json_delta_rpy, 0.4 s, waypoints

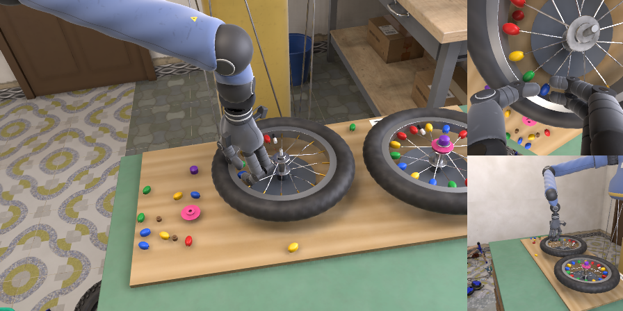R 646 -206 82, -7 -1 -100, 87 50 -6, 15, tips 0 -20 158, 15 16 159, -15 19 160. Camera 1359 -313 789, -74 9 -67, 22 97 -11

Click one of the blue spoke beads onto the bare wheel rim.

{"arm": {"position": {"x": -0.4, "y": 1.1, "z": 4.3}, "rotation": {"roll": 1.7, "pitch": -1.3, "yaw": -4.4}, "grip": 0.13, "thumb": {"thumb_x": 0.0, "thumb_y": -3.0, "thumb_z": 1.3}, "index": {"index_x": 0.0, "index_y": 3.6, "index_z": 1.2}, "middle": {"middle_x": 0.0, "middle_y": -0.3, "middle_z": 0.0}}}
